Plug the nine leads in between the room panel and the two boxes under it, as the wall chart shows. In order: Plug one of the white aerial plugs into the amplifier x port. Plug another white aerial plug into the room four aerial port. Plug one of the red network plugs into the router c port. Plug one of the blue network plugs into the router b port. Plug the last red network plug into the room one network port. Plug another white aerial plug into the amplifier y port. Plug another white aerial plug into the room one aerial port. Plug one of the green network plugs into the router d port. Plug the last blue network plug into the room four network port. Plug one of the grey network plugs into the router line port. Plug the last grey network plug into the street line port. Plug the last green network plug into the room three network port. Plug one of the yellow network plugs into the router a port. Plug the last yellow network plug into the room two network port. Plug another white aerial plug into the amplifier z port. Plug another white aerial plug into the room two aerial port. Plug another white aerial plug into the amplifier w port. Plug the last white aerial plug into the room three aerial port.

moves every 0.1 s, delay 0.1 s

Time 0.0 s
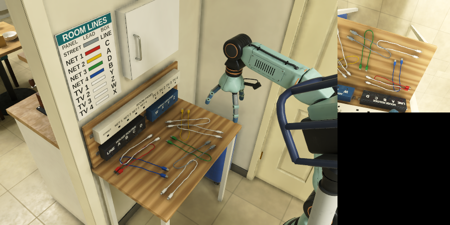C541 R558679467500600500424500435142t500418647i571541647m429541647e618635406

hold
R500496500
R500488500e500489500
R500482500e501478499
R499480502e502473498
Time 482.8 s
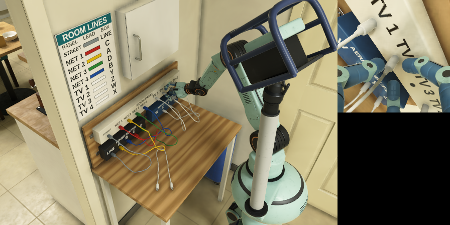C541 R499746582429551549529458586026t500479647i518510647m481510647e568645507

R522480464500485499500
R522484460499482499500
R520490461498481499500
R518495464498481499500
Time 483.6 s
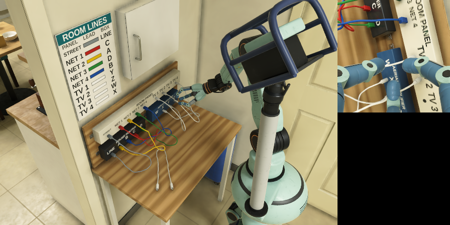C541 R516736549415553506480459589026t500479647i518510647m481510647e584633496

R512502470499480499500
R511502471499480499500
R510502472499480499500
R508504471499480499500
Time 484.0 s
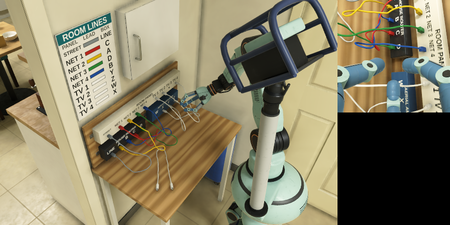C541 R521737537417554485458460582026t500479647i518510647m481510647e585633496

R506505471500480499500
R504506471500480499500
R501507472499480499500
R498509473500480499500
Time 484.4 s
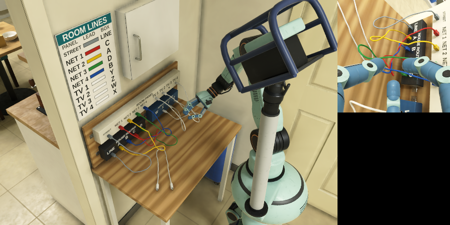C541 R524739522427555459434461564026t500479647i518510647m481510647e583634498

R495511472500480499500
R491513474500481499500
R488514477500481499500
R484516480500481499500
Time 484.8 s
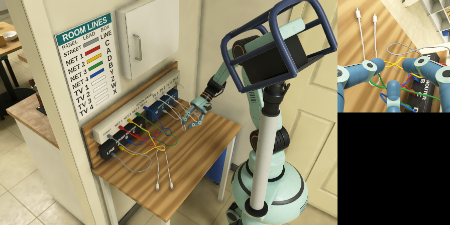C541 R521744511441556442419461545026t500479647i518510647m481510647e578637501

R481518482500482499500
R478518485501482499500
R477519487501481500500
R476520487500481500500
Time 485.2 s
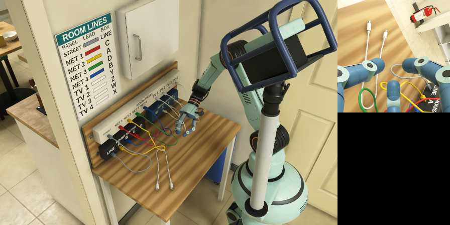C541 R512753502464557426409462515026t500479647i518510647m481510647e564647506

R476522486501482499500
R477524484501482499500
R479526481501482500500
R482528478501482500500
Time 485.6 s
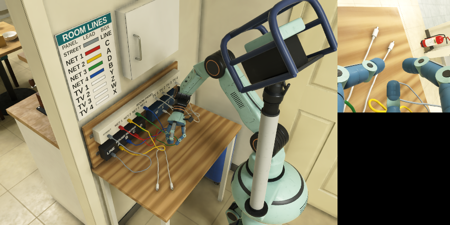C541 R503764495486558420408463489026t500479647i518510647m481510647e549658508

R484531475501482500500
R487535472501483500500
R490537469501484500500
R495533471501487500500
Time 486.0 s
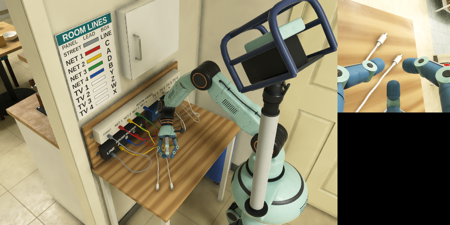C541 R498777485506559419413464467026t500479647i518510647m481510647e539668505

R499527475501491500500
R502519482
R502514488
R501507494
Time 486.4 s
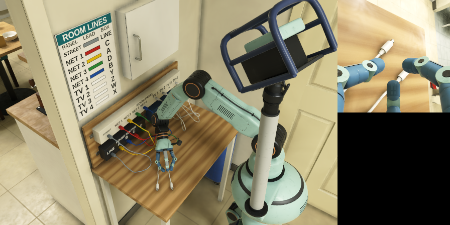C541 R498787475515559421417464457026t500479647i518510647m481510647e530677501

hold
hold
hold
R504504490500499501500
R508509480
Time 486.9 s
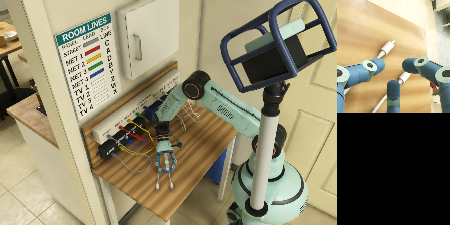C541 R498788474515560421417464457026t500479647i518510647m481510647e530678500

R510511475500499500500
R510510477500498500500
R506512484
R503514491
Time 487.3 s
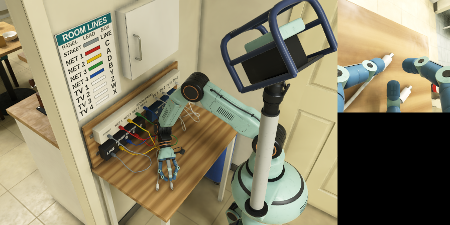C541 R502793464516560421418464455026t500479647i518510647m481510647e527678496

R501511497
R500508499
R500507499
R500507499
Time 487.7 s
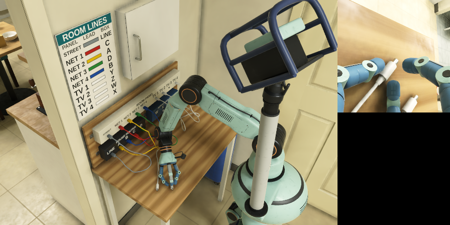C541 R503797462517559421418464455026t500479647i518510647m481510647e526681496

R500504500
hold
hold
Rt500518496i491494500m512491496
Rt500519496m513490495
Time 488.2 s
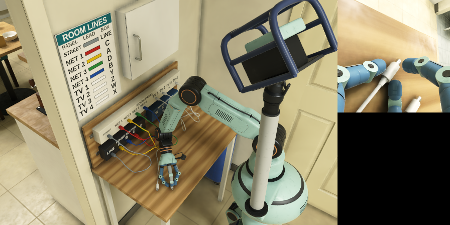C541 R503799462517559421418464455024t500481646i518510647m484512646e526682496

hold
hold
Rt500508497m508489495
Ri499500500m508488495
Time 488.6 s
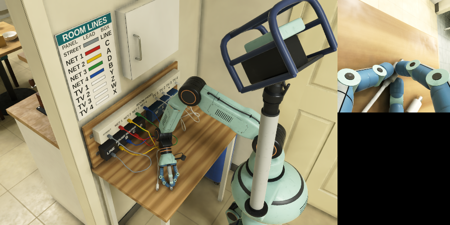C541 R503799462516560421418464455009t500491646i510505647m488512646e525682496

hold
hold
Rt500508496
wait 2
R500502500
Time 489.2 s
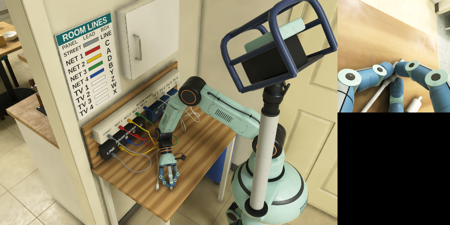C541 R503799462516560421418464455008t500490647i509505647m488511646e525682496

R500503500
hold
R500501500
R500498500
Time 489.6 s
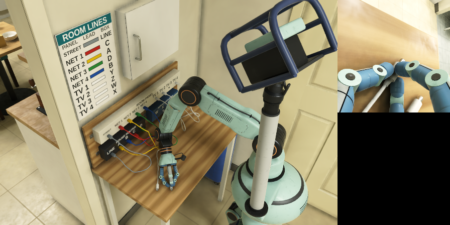C541 R503799462516559421418463455008t500491646i509505647m489512646e525683497

R500495500i499500499
R500492500
R500490500
R500489500
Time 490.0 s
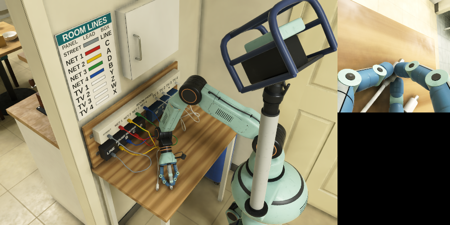C541 R503797462516560421418464455008t500491647i508505646m488511647e526681496

R500489500
R500493499
hold
R500500500
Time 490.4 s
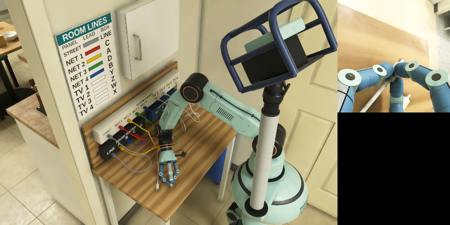C541 R503793462516560421418464455008t500491647i508505646m488511647e527677496

hold
R500498501
R501491502501501501500
R501482505501502502500
R503472508502502503500
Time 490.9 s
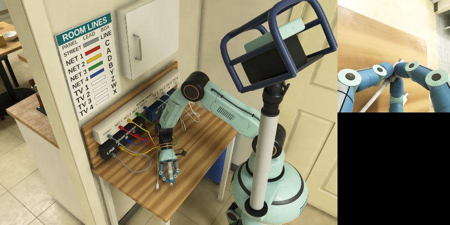C541 R503791463515560422418463456008t500491647i508505646m488511647e528676495

R504465512503503504500
R506457516503504504500
R507454519503506505500
R509454523504507506500
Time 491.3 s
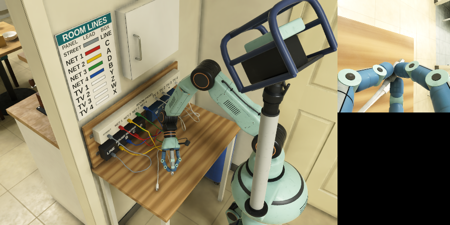C541 R505772470505565424418459460008t500491647i508505646m488511647e542657495

R511454526505508506500
R513458528505509506500
R515460530506509506500
R516461532506510505500
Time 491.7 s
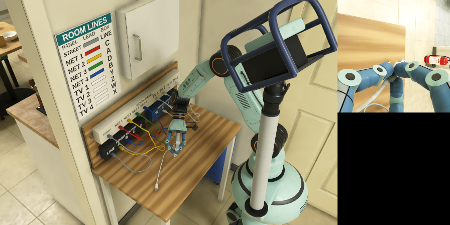C541 R509755481490570430417455467008t500491647i508505646m488511647e555644493

R517463531507510505500
R517467528508511504500
R516470525509511503500
R514474522510512500500
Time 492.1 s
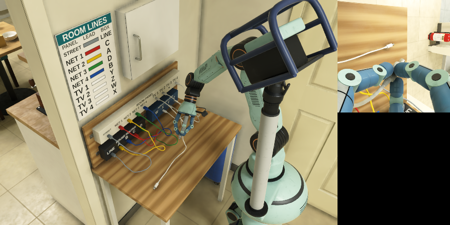C541 R516739494473576441416452475008t500491647i508505646m488511647e573632486

R513477519511513498500
R512479517512513498500
R512481516512513498500
R511481516511514499500
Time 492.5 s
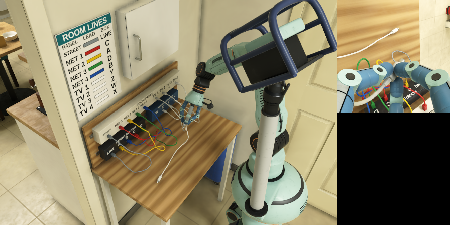C541 R522729504464586464411457486008t500491647i508505646m488511647e589624471

R511482515510515499500
R510483515510515499500
R510484514510515500500
R510484515510516500500
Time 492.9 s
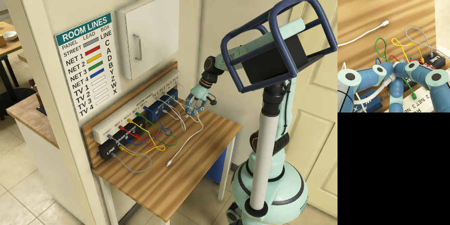C541 R526722511460590483409459498008t500491647i508505646m488511647e596622462

R510485515509516501500
R510488516508516501500
R510490518508517501500
R510494520507517502500
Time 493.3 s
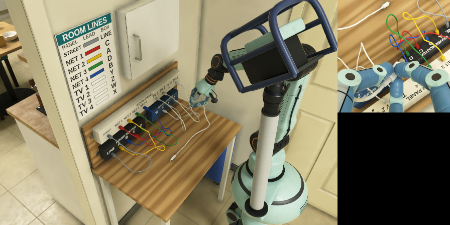C541 R531716518457590506411457515008t500491647i508505646m488511647e604622452

R508499520505517502500
R505508520503518500500
R502517518501518500500
R498526514500517500500
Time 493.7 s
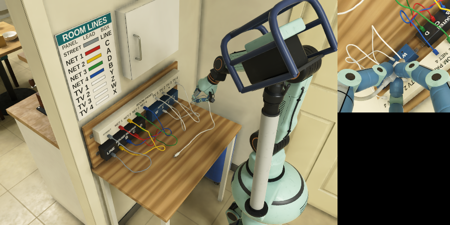C541 R534718528459589522419454535008t500491647i508505646m488511647e605622450

R495532510499517500500
R493536506498517502500
R492539505498518503500
R492538505498518504500
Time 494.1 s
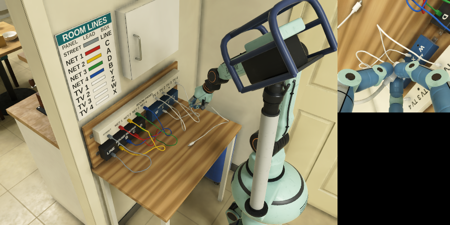C541 R531734532465589531434453558008t500491647i508505646m488511647e596622462

R491538505498517505500
R490539504498517507500
R490539505497517508500
R490538506496516509500
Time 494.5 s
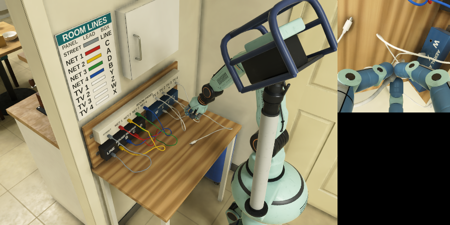C541 R527751535466587536456451575008t500491647i508505646m488511647e583626475

R489536506496515510500
R488536506495514511500
R487536507494514511500
R484534509494513512500
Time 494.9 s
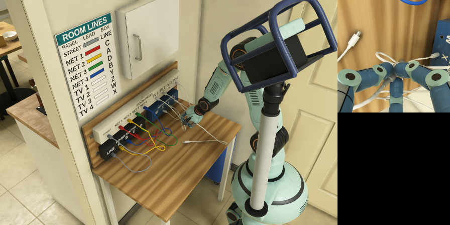C541 R522765537462584538478452585008t500491647i508505646m488511647e573632485

R482532511494512513500
R479526515495511514500
R476520519495510514500
R473515524496509515500
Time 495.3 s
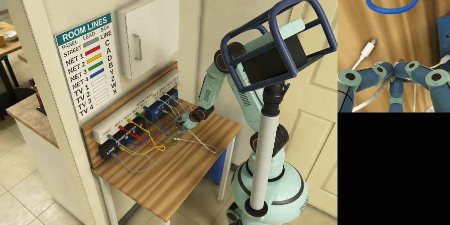C541 R513778543453579538503458591008t500491647i508505646m488511647e561643498

R472510528498508516500
R471507533500507515500
R471507537501505512500
R476506535503503508500
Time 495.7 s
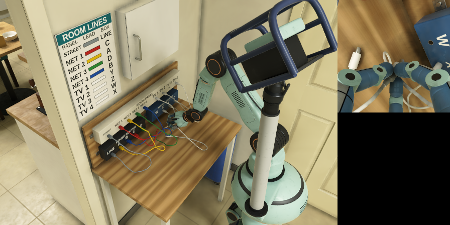C541 R500782556441569542522463590008t500491647i508505646m488511647e554654508

R481505530504502505500
R486503523503501503500
R489502518503501502500
R493501513
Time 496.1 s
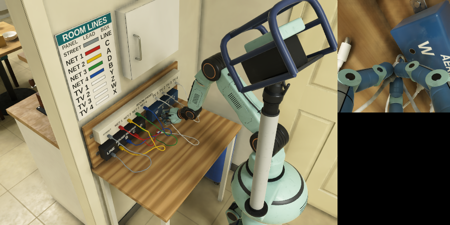C541 R492784568438563546527461588008t500491647i508505646m488511647e551663513

R496501507501500501500
hold
hold
hold
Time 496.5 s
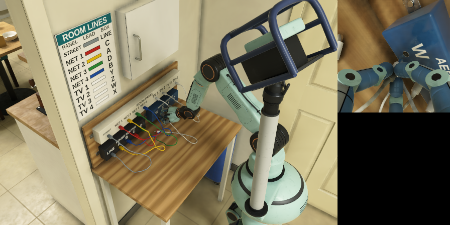C541 R491784570437561547527461588008t500491647i508505646m488511647e550665515

hold
R495498502499501498500
R491497503498502497500
R492498503499502498500
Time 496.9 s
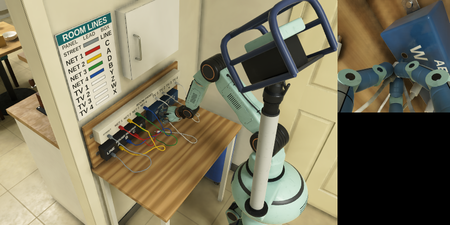C541 R489784571439564547528461588008t500491647i508505646m488511647e550664514

R496500503
R498501503
R499501503
R499501502
